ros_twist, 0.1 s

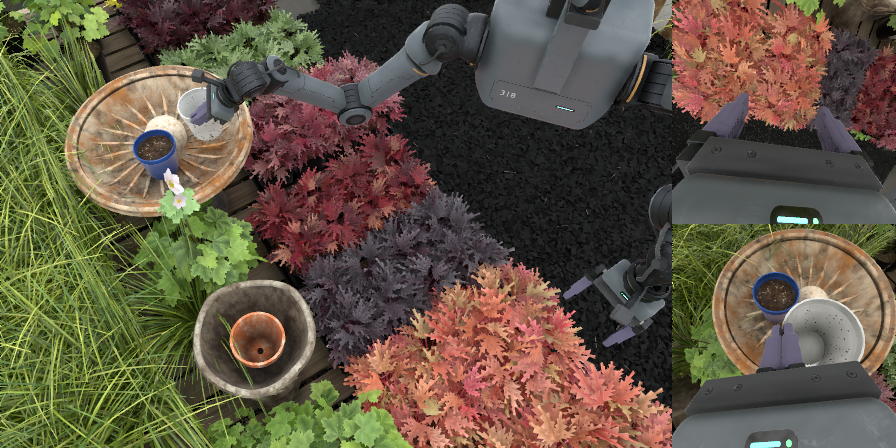R 339 -789 1153, 20 -68 -70, -90 -42 15, 4. L 608 176 1293, 14 -24 -96, -58 -80 12, 94. Camera 1124 -131 2287, -47 -17 -87, -34 94 0

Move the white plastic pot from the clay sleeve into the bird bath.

right_twist: {linear: {x: -0.073, y: -0.148, z: -0.091}, angular: {x: 0.02, y: -0.01, z: -0.22}}
right_gripper: {position: 0.005}
left_twist: {linear: {x: 0.000, y: 0.000, z: 0.000}, angular: {x: 0.00, y: 0.00, z: 0.00}}
left_gripper: {position: 0.094}
